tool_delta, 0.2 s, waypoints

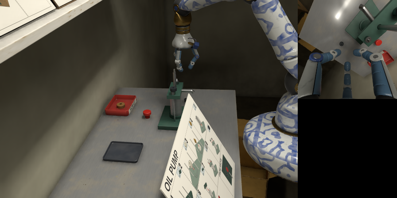R 109 522 1264, 0 100 -1, -100 0 2, 36, tips 0 -27 146, 22 13 146, -22 13 146. Base. Camera 721, -4 47 88, 100 8 0

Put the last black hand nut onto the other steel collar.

R475492549500499506504t500499500i502501501m498501501 B500500500
